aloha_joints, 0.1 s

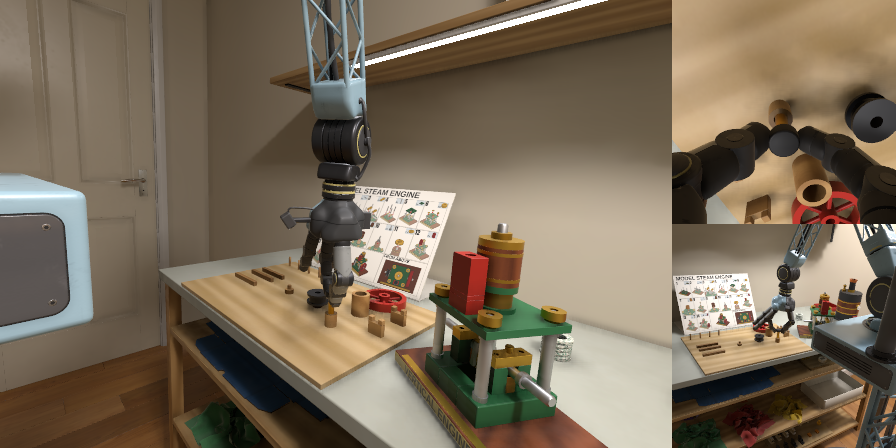R joints 6 34 12 127 -12 17 -45, 575 55 881, 3 6 -100, 50 86 7, 18, tips 0 -22 175, 30 118 163, 0 19 177, -30 120 161. Torso joints 546. Camera 132 -349 1096, 73 66 -15, 68 -74 5
[0.107, 0.599, 0.212, 2.215, -0.212, 0.305, -0.780, 0.12, 0.000, -0.022, 0.175, 0.030, 0.118, 0.163, 0.000, 0.019, 0.177, -0.030, 0.120, 0.161, 0.546]

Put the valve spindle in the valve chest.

[0.116, 0.579, 0.223, 2.218, -0.207, 0.323, -0.784, 0.02, 0.000, 0.000, 0.166, 0.030, 0.112, 0.168, 0.000, -0.014, 0.160, -0.030, 0.111, 0.167, 0.546]
